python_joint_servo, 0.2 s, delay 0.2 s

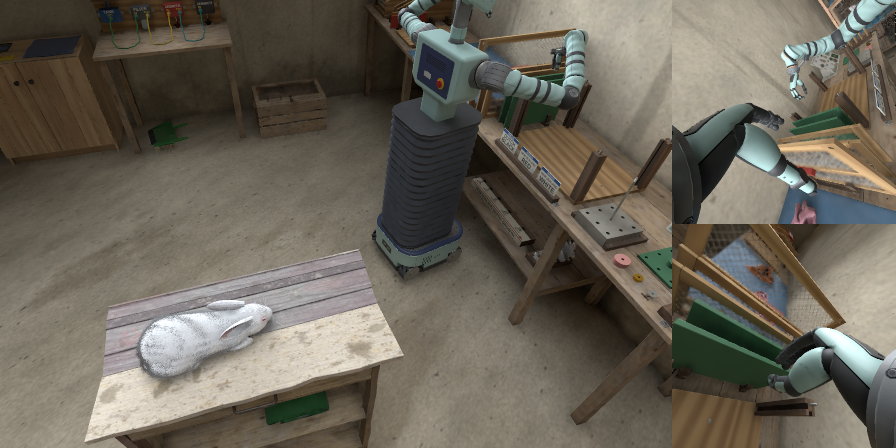R joints 60 50 -28 101 108 -99 26, 508 -149 338, 6 -1 -100, 57 82 3, 18, tips 13 25 104, 18 55 105, 4 56 105. L joints 29 82 14 119 145 -86 12, 357 257 464, 17 -29 -94, -47 82 -34, 81, tips 13 10 103, 18 -89 104, 3 -89 105. Torso joints 346. Base. Camera -1283 -1410 1241, 32 63 -71, 89 -45 0
right.servo_j([1.053, 0.870, -0.486, 1.764, 1.883, -1.723, 0.460])
right.gripper.move(0.018)
right.move_thumb(0.013, 0.025, 0.104)
right.move_index(0.018, 0.055, 0.105)
right.move_middle(0.004, 0.056, 0.105)
left.servo_j([0.508, 1.428, 0.252, 2.084, 2.531, -1.494, 0.215])
left.gripper.move(0.081)
left.move_thumb(0.013, 0.010, 0.103)
left.move_index(0.018, -0.089, 0.104)
left.move_middle(0.003, -0.089, 0.105)
torso.move(0.346)
base.move(0.000, 0.000, 0.000)

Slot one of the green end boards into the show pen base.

right.servo_j([1.151, 0.700, -0.567, 1.495, 1.993, -1.806, 0.170])
right.gripper.move(0.022)
right.move_thumb(0.012, 0.022, 0.104)
right.move_index(0.018, 0.057, 0.105)
right.move_middle(0.004, 0.057, 0.105)
left.servo_j([0.506, 1.427, 0.254, 2.084, 2.531, -1.494, 0.215])
